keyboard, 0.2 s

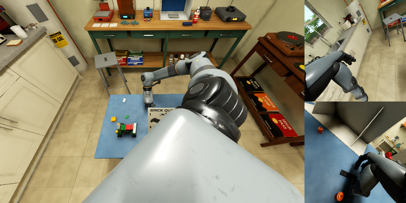R -15 695 408, -1 100 1, 5 1 -100, 14, tips 17 25 108, 26 68 109, 6 44 75, -13 41 67. L -602 305 -146, -1 100 1, 72 1 -69, 96, tips 17 13 122, 29 -106 123, 6 -107 125, -18 -107 121. Base. Head -46 58. Camera 719, 0 85 53, 100 0 0

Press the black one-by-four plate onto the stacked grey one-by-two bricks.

R> f12
